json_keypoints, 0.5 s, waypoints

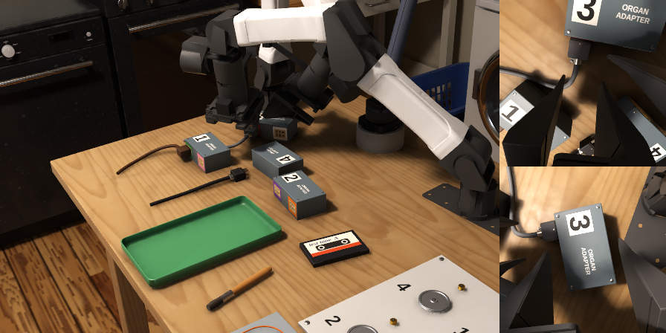R 141 -187 71, 25 -49 -84, -87 -48 2, 75. L 220 -174 66, -17 -16 -97, -48 87 -6, 38. Camera 938 919 682, -48 -73 -49, -81 58 -7
{"right": {"points": [111.3, -129.3, 171.2, 182.7, -164.5, 69.6, 99.6, -210.5, 71.5]}, "left": {"points": [240.2, -154.8, 182.6, 205.5, -149.0, 64.2, 233.6, -199.6, 67.7]}}

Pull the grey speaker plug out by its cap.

{"right": {"points": [99.3, -120.9, 142.2, 171.3, -149.7, 39.0, 88.9, -197.0, 38.5]}}
